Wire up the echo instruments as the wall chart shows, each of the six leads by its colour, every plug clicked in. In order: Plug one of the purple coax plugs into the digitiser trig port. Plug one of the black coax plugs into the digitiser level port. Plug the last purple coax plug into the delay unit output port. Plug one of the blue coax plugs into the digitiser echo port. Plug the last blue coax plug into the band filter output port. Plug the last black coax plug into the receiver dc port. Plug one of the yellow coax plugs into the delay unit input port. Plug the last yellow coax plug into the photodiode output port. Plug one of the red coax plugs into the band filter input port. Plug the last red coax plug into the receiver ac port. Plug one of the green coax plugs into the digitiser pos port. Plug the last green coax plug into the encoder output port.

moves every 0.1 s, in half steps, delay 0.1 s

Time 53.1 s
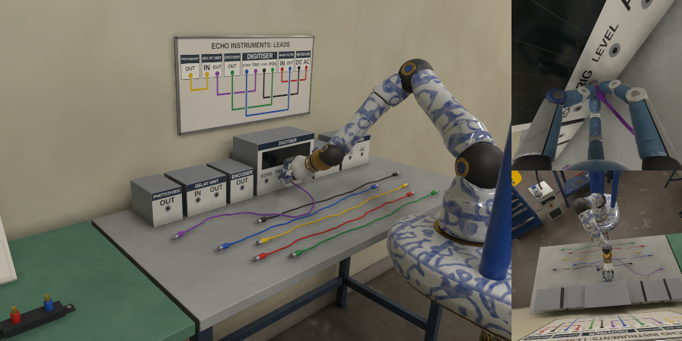C519 R529628608448554566534584457011t500490644i515505646m486505645e615533558

R519484479500498500500t500489502i505506501m495505501
R527468469500492500500t500490502m496505501
R528454465500484500500t500494502
R524448461498476500500t500497501m499502501
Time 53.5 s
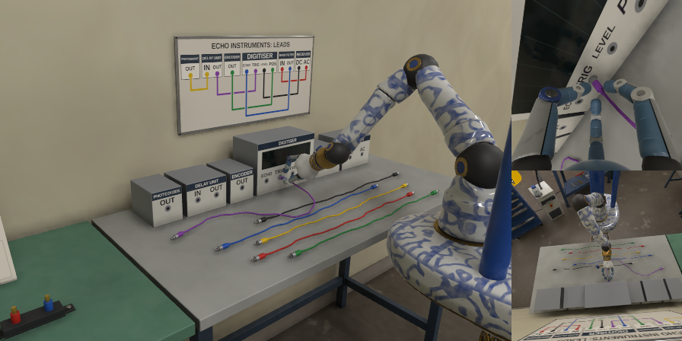C519 R533623603445554564535584459026t500480646i519510646m481510646e621526555

R518448459498468500500
R508464460498464500500t500499500
R500480460498462500500
R492490460500462500500
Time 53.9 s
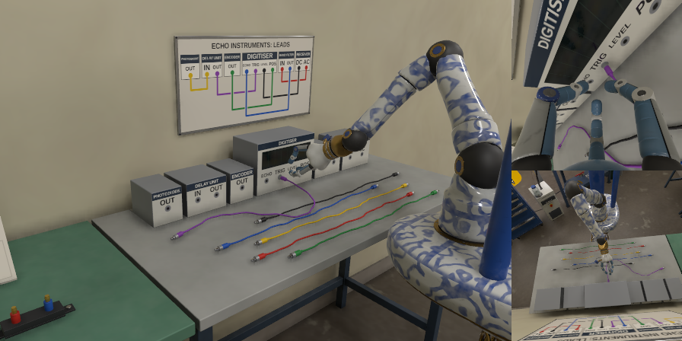C519 R536614594432555549544584468029t500477646i520511647m480511647e634520552

R490496460500462498500
R486500461498462498500
R484502461498462500500
R484504461498462500500
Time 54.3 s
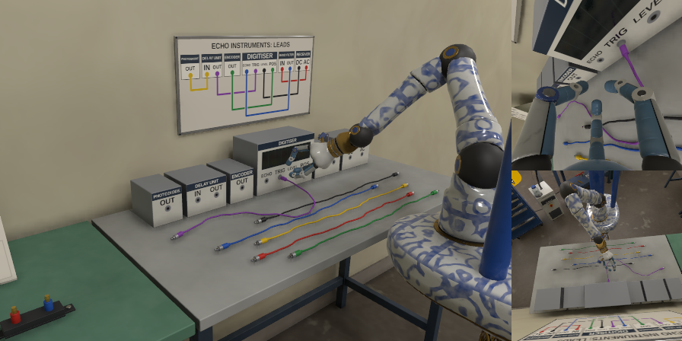C519 R533613584422556529553583481029t500477646i520511647m480511647e643525555

R484504463498462500500i500501500
R482504463500462500500
R482504463500462500500
R482506461498462500500
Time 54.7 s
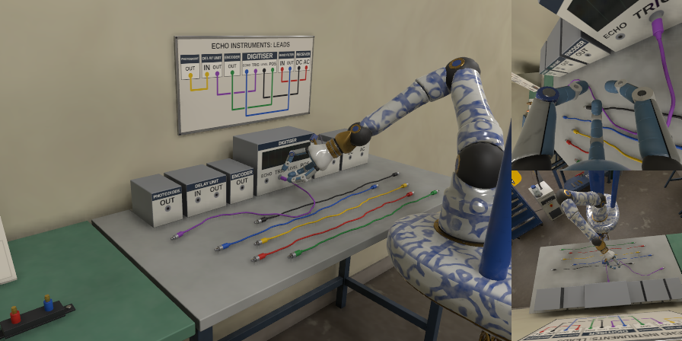C519 R529614575418557506556582496030t500477646i520512647m480511647e649535561

R482506463498462500500
R482508463500462500500
R480510461500464498500
R480514461500464498500e483560525
